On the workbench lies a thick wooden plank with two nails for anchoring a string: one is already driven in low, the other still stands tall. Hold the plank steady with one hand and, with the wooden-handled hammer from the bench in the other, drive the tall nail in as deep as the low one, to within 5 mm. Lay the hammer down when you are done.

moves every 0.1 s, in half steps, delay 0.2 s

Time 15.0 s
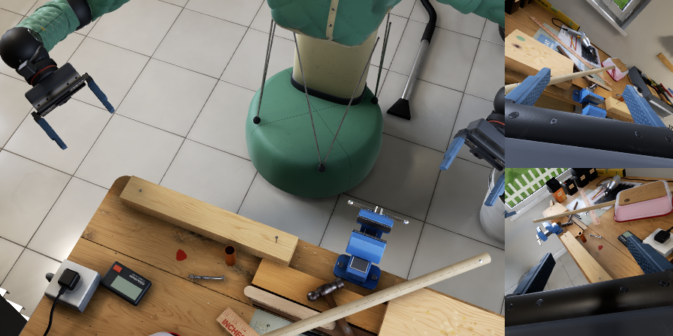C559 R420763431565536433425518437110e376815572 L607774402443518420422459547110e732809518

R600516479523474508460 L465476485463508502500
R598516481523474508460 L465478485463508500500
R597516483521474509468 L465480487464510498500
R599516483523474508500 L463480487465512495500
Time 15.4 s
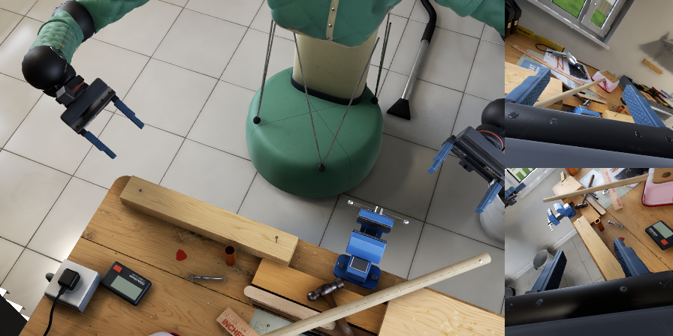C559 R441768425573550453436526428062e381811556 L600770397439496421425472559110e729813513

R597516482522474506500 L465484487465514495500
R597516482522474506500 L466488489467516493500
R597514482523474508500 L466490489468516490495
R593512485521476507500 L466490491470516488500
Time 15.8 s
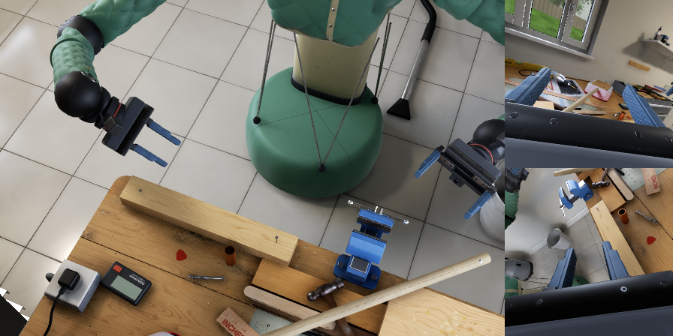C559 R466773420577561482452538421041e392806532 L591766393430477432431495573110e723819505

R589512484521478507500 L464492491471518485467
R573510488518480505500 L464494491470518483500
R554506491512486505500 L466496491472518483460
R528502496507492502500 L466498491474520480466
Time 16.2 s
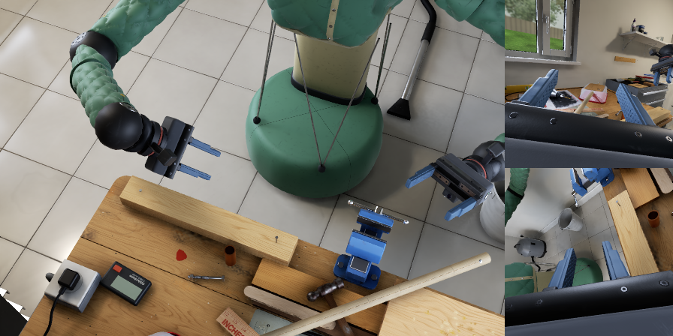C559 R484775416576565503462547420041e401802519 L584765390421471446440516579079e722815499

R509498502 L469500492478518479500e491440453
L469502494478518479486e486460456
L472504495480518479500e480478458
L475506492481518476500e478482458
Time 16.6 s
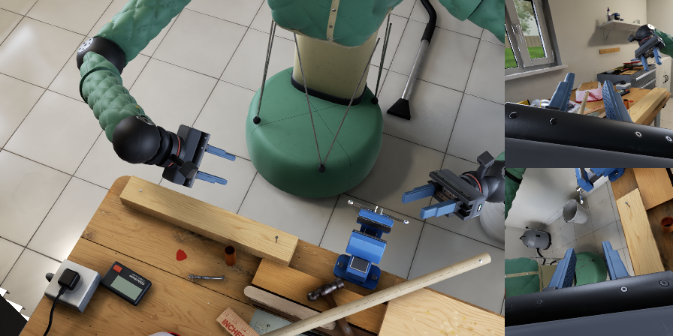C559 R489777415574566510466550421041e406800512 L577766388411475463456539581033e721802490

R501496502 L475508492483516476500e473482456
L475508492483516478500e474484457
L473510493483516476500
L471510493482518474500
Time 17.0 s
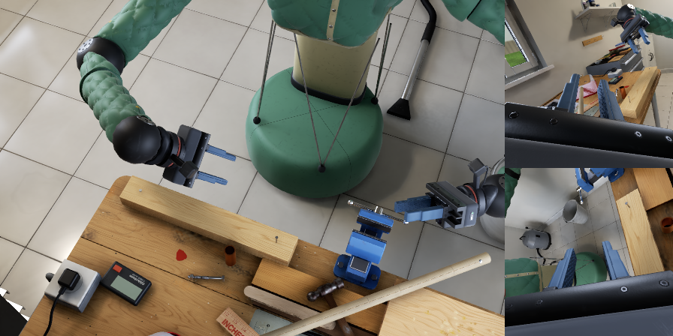C559 R490776415574566510466550421041e407800512 L571768385403487478474556579029e718797482

L473510491484518471500
L475514490483516469500
L475514490483514469500
L475514492485514469500
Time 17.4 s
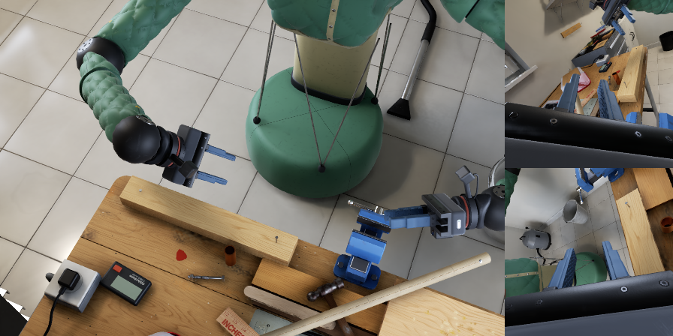C559 R489777415574566510466550421041e406800512 L565772382401507493500570571029e710792472

L476514490485514469500
L476516490487514468500
L478518489487512466500
L478518489487512466500
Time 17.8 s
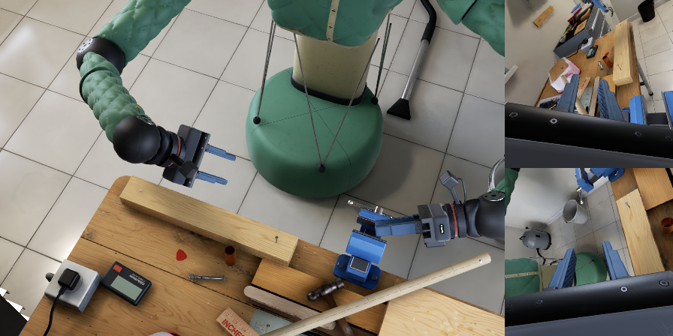C559 R489776415574566510466550421041e406800512 L560776380404527501522575563029e704790465

L479516491487510466500
L480518489487508466500
L480518489488508466500e448480456
L482520488488508466500e449478458
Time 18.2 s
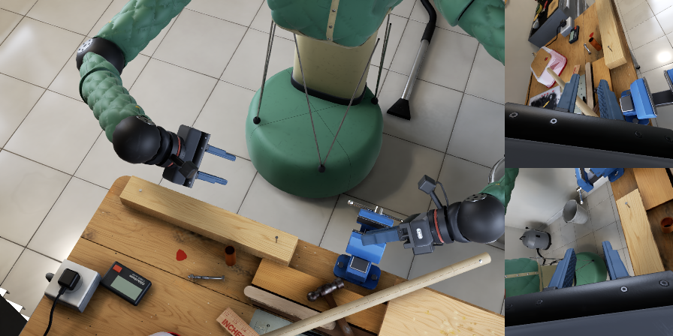C559 R489777415574566510466550421041e406800512 L556781377414551505545572553029e696787456

L482520488488506464500
L482520488488504464500
L482518486488504464500
L484520486488502464500
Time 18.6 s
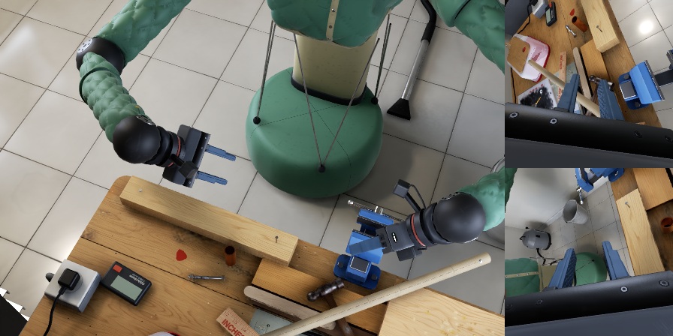C559 R489776415574566510466550421041e406800512 L551787373433574503568560543029e684780447

L484520486488500464500
L484520486488500466500
L484520486487500466500
L486520485486498464500
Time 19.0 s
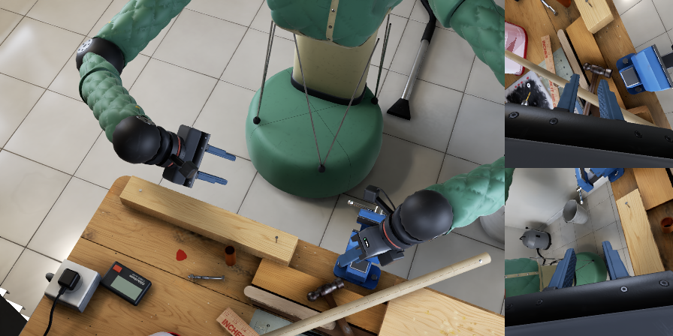C559 R489777415574566510466550421041e406800512 L548791370452588498581545538029e677777442

L486518487488496464500
L486518487486494464500
L486520485487492466500
L486520485487492466500
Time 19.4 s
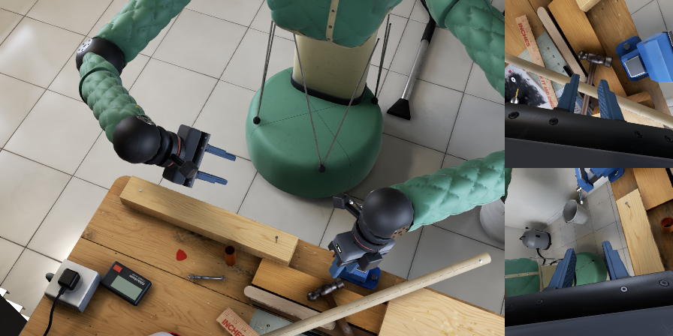C559 R489776415574566510466550421041e406800512 L545797366477597488590526536029e666772436

L486518485487492468500
Re509504493 L488516487486492471500e438482480
L492512492490494478500
L493504496494496485500
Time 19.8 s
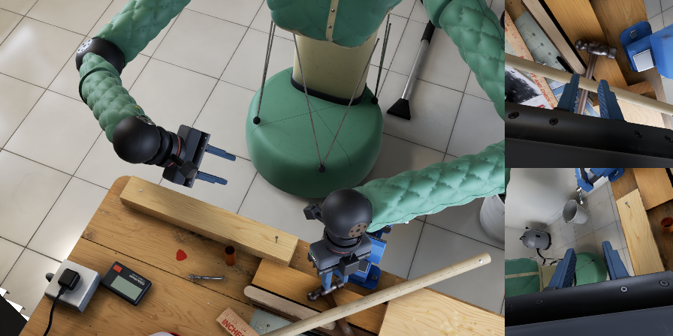C559 R489777415574566510466550421041e406800512 L542802363502598478591507540029e654768431

L498500499496498493500
hold
hold
hold
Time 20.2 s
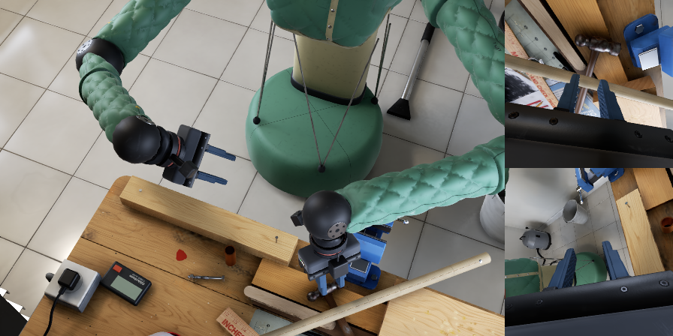C559 R489776415574566510466550421041e407800512 L541804361512596474591500542029e649765430

hold
L497496503
R497494505 L497494505
hold
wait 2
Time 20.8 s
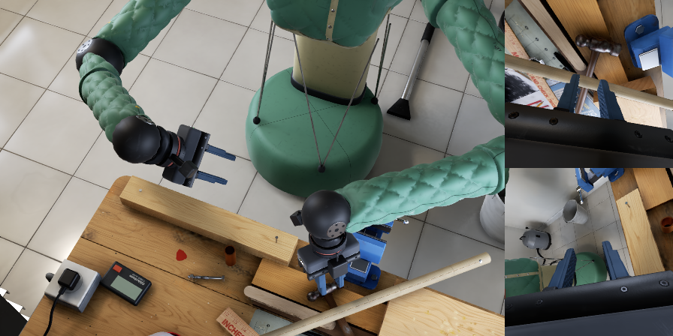C559 R489776415574566510466550421041e406800512 L541803361512596474591500542029e649765430

L501520504502500499500
L505544503504500501500
L509560502507500502500
L508562500507500502500
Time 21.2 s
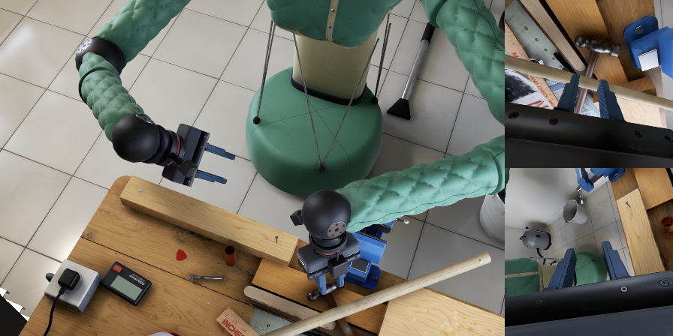C559 R489776415574566510466550421041e406800512 L541805362512596474591500542029e649766430

L508558498
L505546495
L503534495
L503528495
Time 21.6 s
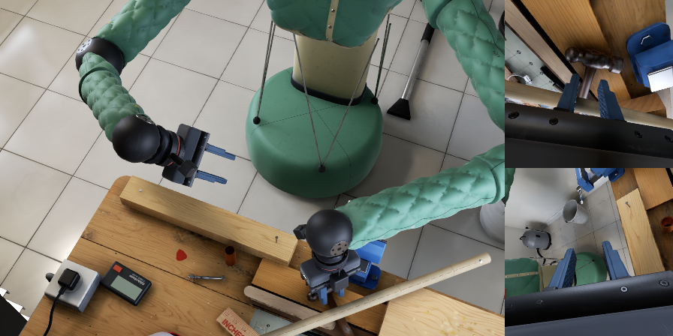C559 R489776415574566510466550421041e406800512 L543819361511597478591499542029e650772430

L501514498
L501502502
hold
L499498502500500500471
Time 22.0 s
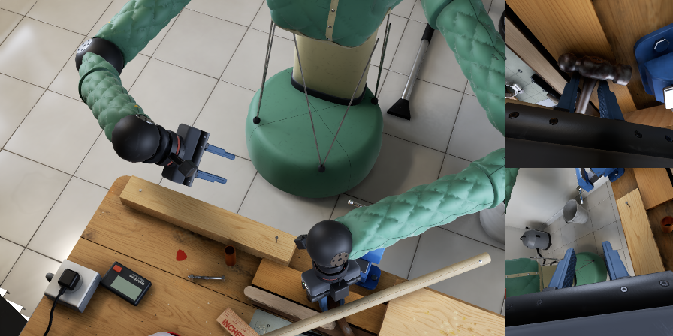C559 R489776415574566510466550421041e406800512 L544826359511597478591499542029e650775430

hold
hold
hold
hold
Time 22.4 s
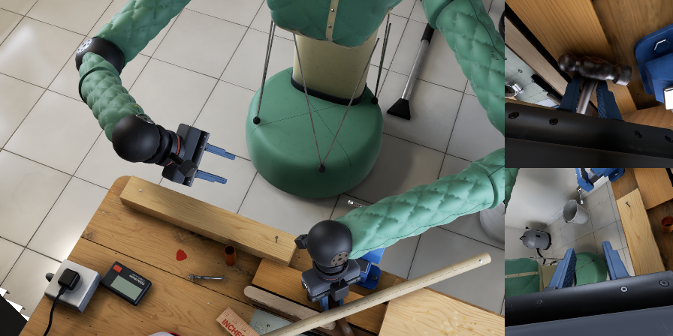C559 R489776415574566510466550421041e406800512 L544826359510597478591500542018e650775430

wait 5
L490486507502502499500
L479476514502506501500
L464470529502512501500
L460472544504518501500
L470474564507520502500
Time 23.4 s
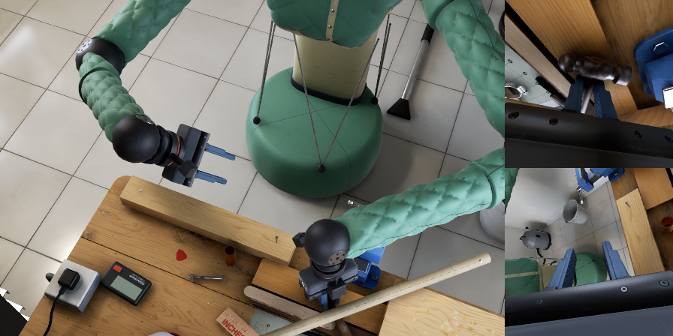C559 R489776415574566510466550421041e406800512 L541824361509597479592500539017e649774430

L485476579509518504500
L487476589509516504500
L480474593509512502500
L468472596509506502500
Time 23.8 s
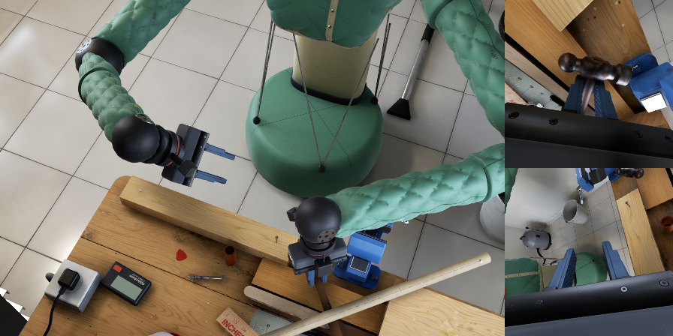C559 R489776415574566510466550421041e406800512 L535820374505598483596500527017e650773430

L458468595509502502500
L448466589509498502500
L442464584507494502500
L438462584507492502500e444490484
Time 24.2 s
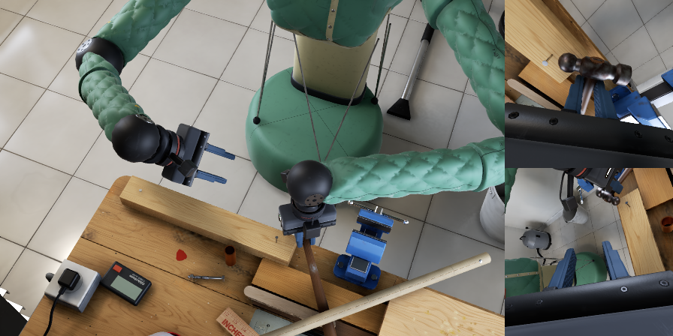C559 R489776415574566510466550421041e406800512 L529814394503599490598500521017e650773430

L441458581505488503500
L456456558494484510500
L476458532484482519500
L488462518481478522500
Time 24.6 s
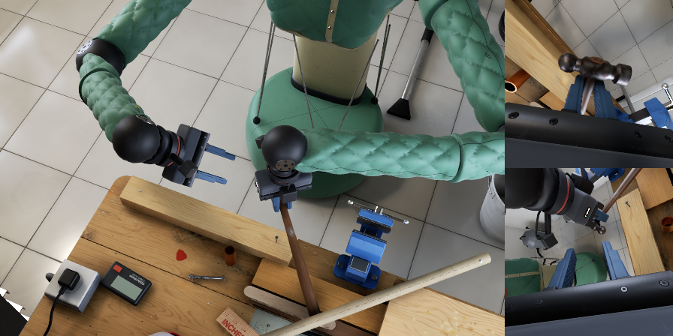C559 R489776415574566510466550421041e407801512 L516807412501600495596500528017e640770427

L491464511481478522500
R501498502 L490464509479480520500
L492464508479480520500
L491468507479478520500
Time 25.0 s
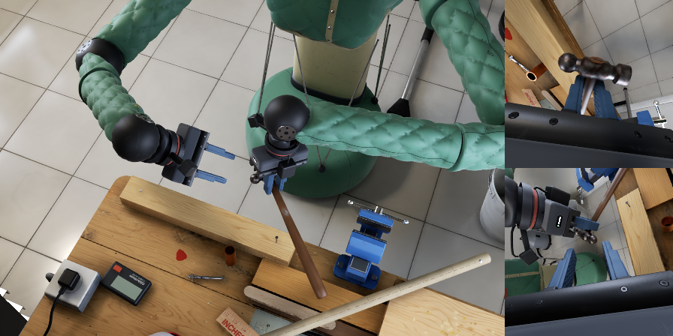C559 R489776415574566510466550421041e406800512 L512799417487597479588521543017e643768428

L493474504478478519500
L494482502478478517500
L496486499477476515500
L495490497477476515500
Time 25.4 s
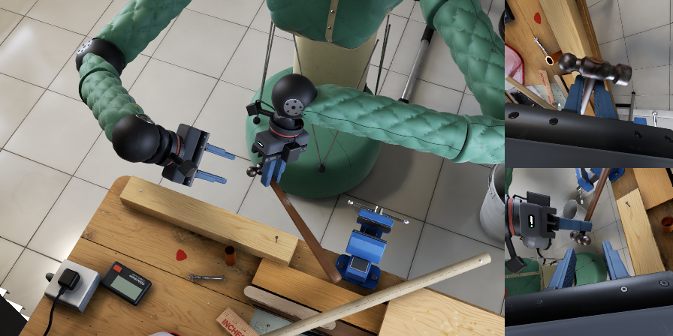C559 R489776415574566510466550421041e407800512 L511794417479590463577539551017e645768429

L493490498477476515500
L493490498479476514500
L495490497477476515500
L498490499477476515500
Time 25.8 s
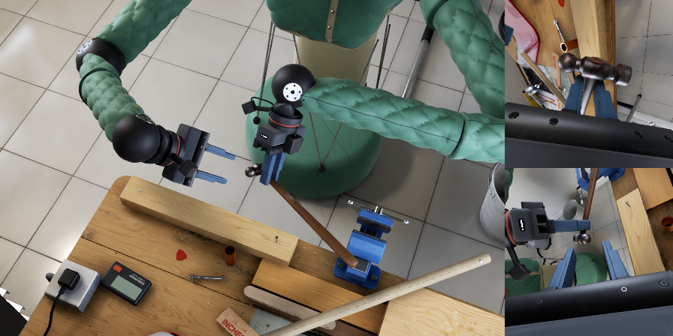C559 R489776415574566510466550421041e407800512 L510792416477580444561556555017e644768428

L498490499477474515500
L498488499477474515500
L496488499479476514500
L498490501478478512500e471488493
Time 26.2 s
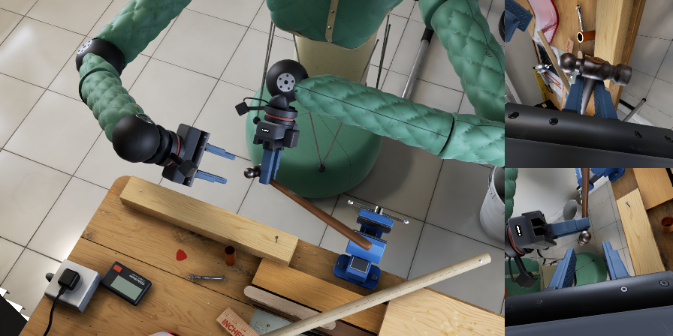C559 R489776415574566510466550421041e407800512 L509790415482567428543572555017e640770427

L498490501480478512500e473472493
L498490501484482511500e476470496
L501494502490488507500e482478497
L501496502
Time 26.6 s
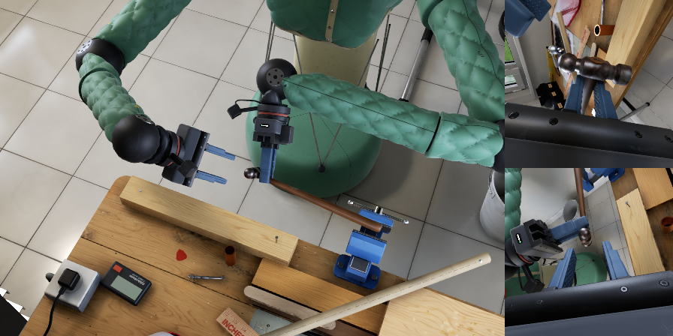C559 R489776415574566510466550421041e407800512 L508789414489553416526583549017e634767426

L501492502498500501500
L501500504
hold
hold
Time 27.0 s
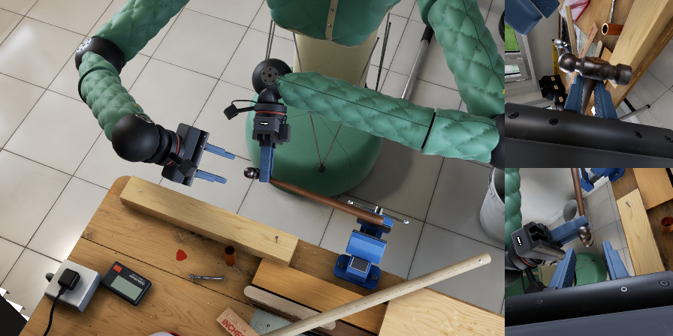C559 R489776415574566510466550421041e406800512 L508789414492548413520586546017e633763426

hold
hold
L502494501
hold
L501496502
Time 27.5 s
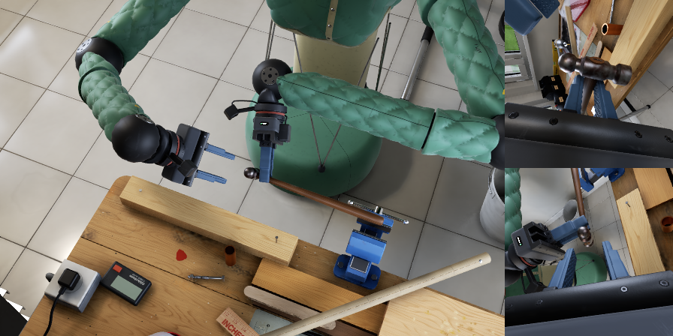C559 R489776415574566510466550421041e406800512 L508789414492548413520586546017e633763426

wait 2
R512508507
R526520511
R537530513e517532493
R539532514
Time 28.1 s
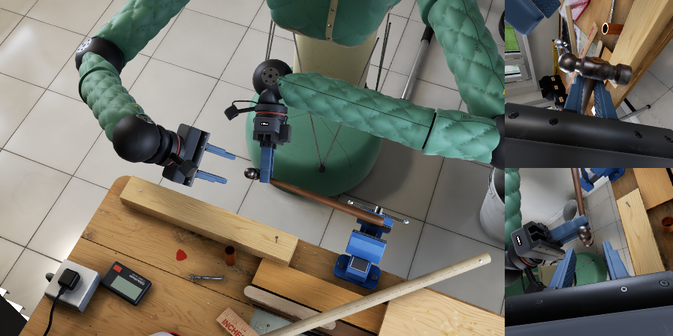C559 R490777416574566510466550421041e407800513 L509789414492548413520586546017e633763426

R544536515
R541532514
R532526512
R522518511
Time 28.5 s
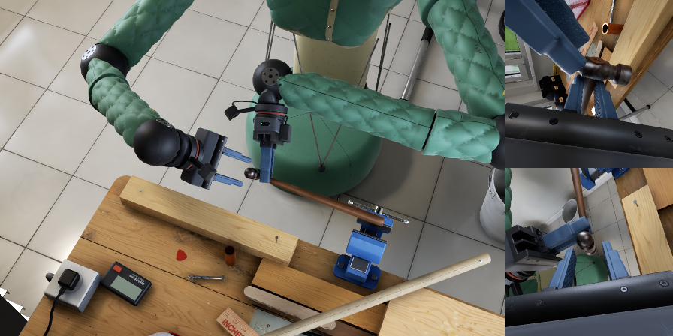C559 R499785418574566510466550421041e408806513 L509788414492548413520586546017e633764426

R512508507
hold
hold
R499498502500500500460
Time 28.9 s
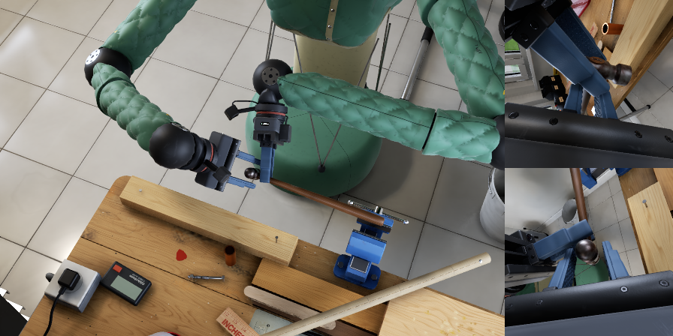C559 R504790420574566510466550421041e410810513 L509789414492548413520586546017e633764426

hold
hold
hold
hold
hold
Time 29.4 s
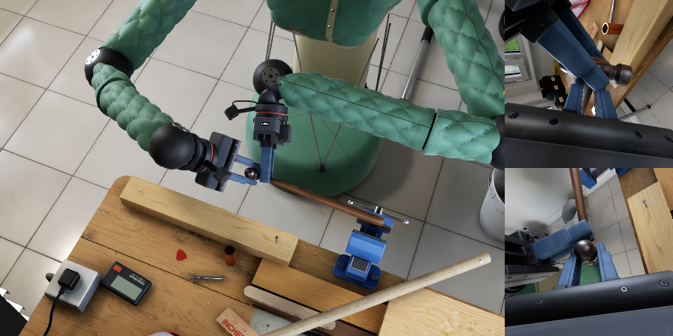C559 R504790420574566510466550421024e410810513 L509788414492548413520586546017e633764426

hold
hold
hold
hold
L499496502500498500525
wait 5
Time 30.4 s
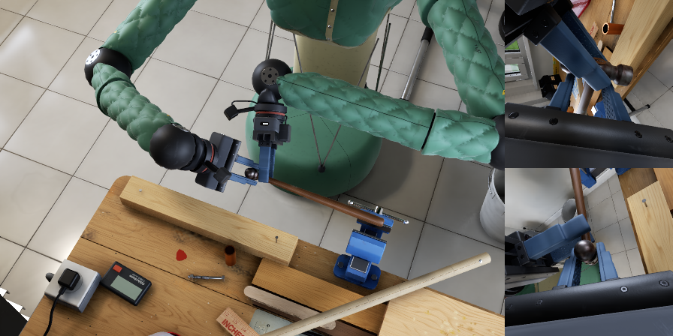C559 R504790420574567510466550421024e410810513 L508788414493548413520586546042e632764426

L504498501502504499500e507498502
Re507506496 L510500497508508500500e526488505
R501494502494500502500 L517500493517510502500e542490509
R501496502488500503500 L522504490524514504500e558506513
R500492500483500505500 L525498487528518505500e567510517
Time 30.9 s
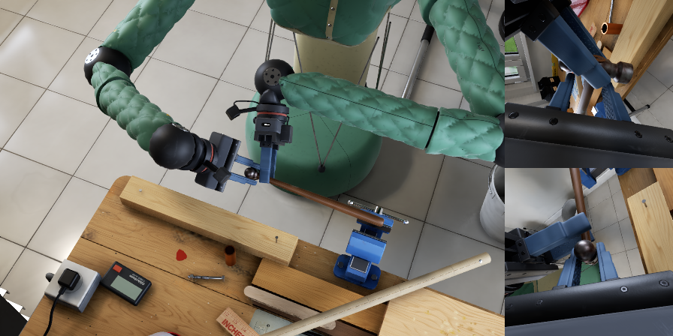C559 R504790420574566510466550421024e410809513 L509788413490551414521585548042e635761426

R501498502481500507500 L528502490528520505500
R498496501481500507500 L528502488528518505500
R498494501481500505500 L526502489530518504500
R498496501481500505500 L525504491531518506500
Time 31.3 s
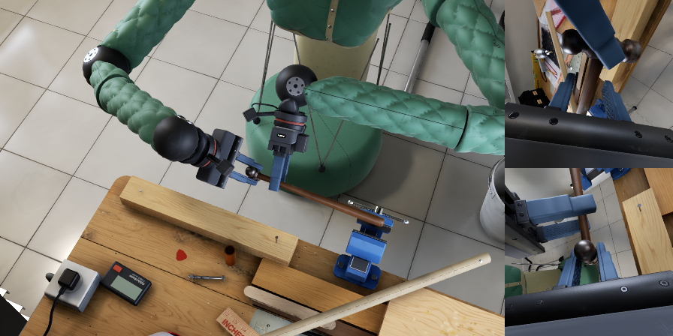C559 R504790419571571502463539416024e408809514 L515790410479566428526575561042e650762430

R496498501481500507500 L525504493531516508500
R497496503481500507500 L525502491531514508500
R499494502483500507500 L525502493529512508500
R498494501483500505500 L525504493529512508500
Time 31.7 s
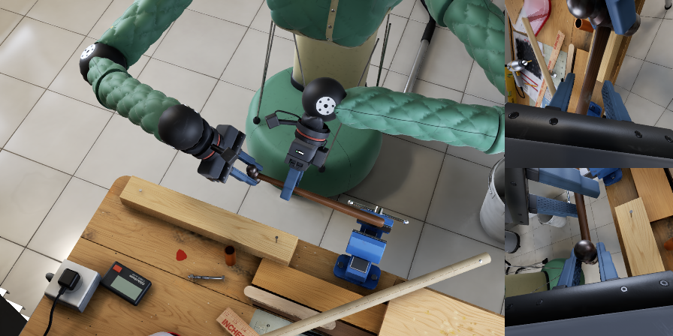C559 R504790419566574492461525411024e406808516 L521791408468580449532560573042e663765435

R498496501481500505500 L525502493532512510500
R498496501481500507500 L524502496532510510500
R498494501481500507500 L524502496532508510500
R499494502487500504500 L524502496532508510500
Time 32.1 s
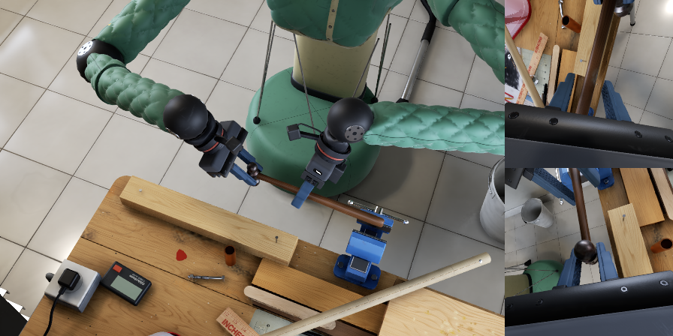C559 R504790419561576480460508409024e403807518 L527793405457587475536542584042e674769440

L526500497532508512500
R499496502498498499500 L524500497532506512500
L524498497532504512500e508518506
L522498498532504512500
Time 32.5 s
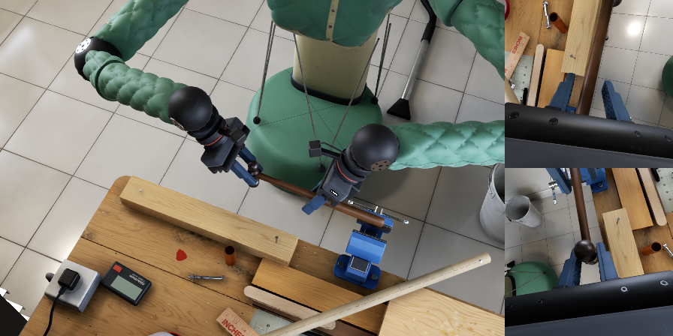C559 R504790418559577474460500408024e403807519 L532793404450587496538526589042e678772442

L520496499530504510500
L518498499525502510500
L513498501519502507500
L509498502511502503500
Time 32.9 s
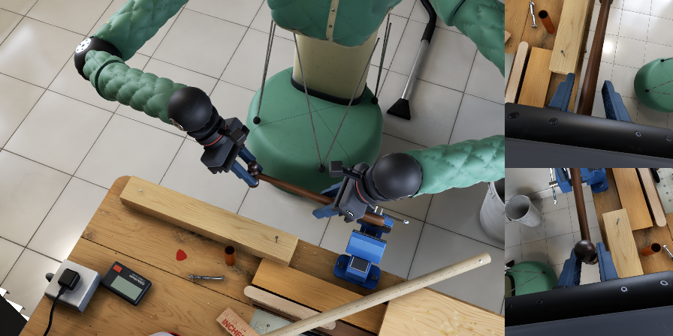C559 R504790418559577474461500408024e402807520 L538794403443580519539507592042e681776444

hold
hold
L499496502498500501460
L499496502500500500460
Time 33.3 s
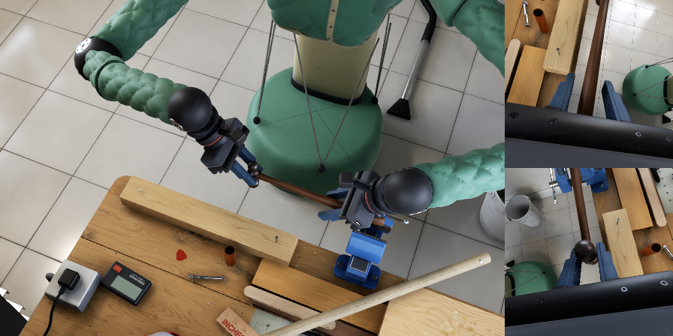C559 R504790418559577474461500408024e402807520 L540794403441576527540499592042e682777445

L499498502500500500462
hold
L499496504
hold
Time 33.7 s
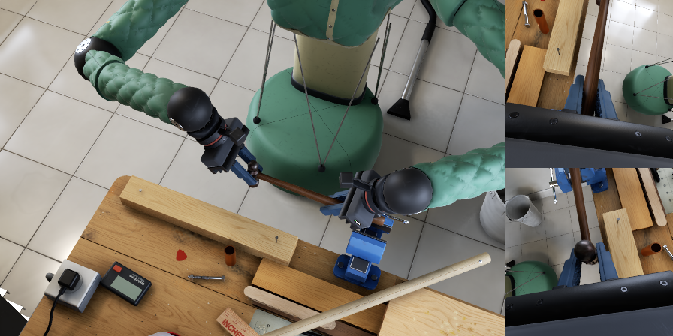C559 R504790418559577474461500408024e402807519 L540794402440576527540500591017e682778445

hold
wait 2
R499496502500502500523
hold
hold
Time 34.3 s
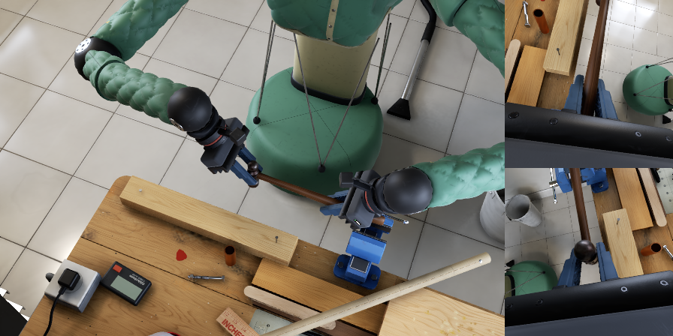C559 R504790418559577475461500408024e402807520 L540794403440576526540500592017e682778445

hold
R497494505499500498507
R486478510
R472464512500500500510
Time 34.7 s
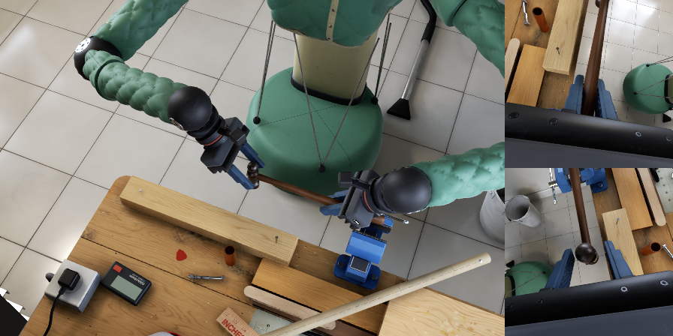C559 R503790418559577474460500408047e402807520 L540794403441577526540500591017e682777445

R464470504
R465490493 L499494502501498502500
R477512484499500498500 L504494505501492502500
R492528479498500499504 L510494507501484504500
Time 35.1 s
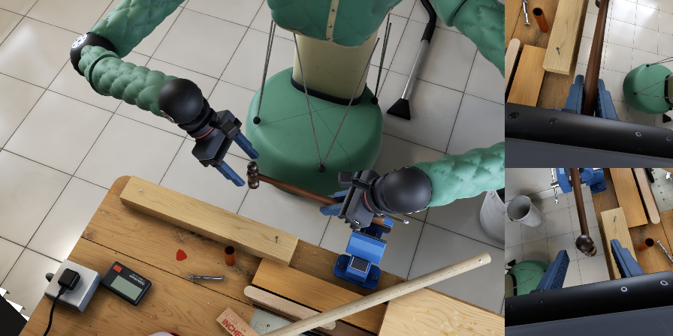C559 R499785419559576474460500408064e400805521 L540794403441577526540500591017e682777445

R500534479 L520494511501476504500
R500532479499500498500 L523492514501470502500
R498534478 L525490516501468502500
R498534478499500498505 L525492516501468504500
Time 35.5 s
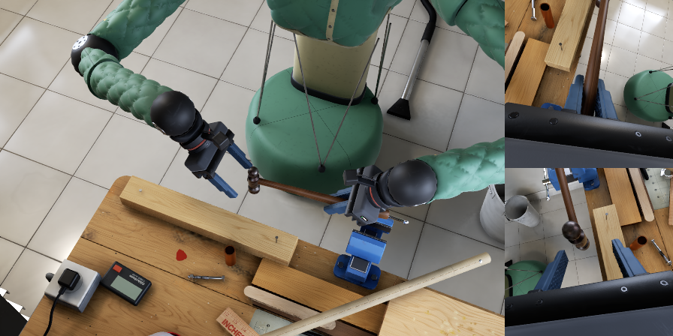C559 R496791415560576474460499408068e401807522 L542794404438577518529500596017e687777449

R497534476 L525492516501466504500
R500534477 L525494516501466502500
R500536477 L519496517499468502500e527490524
R500536479498498499504 L512498522499468504500e520490519
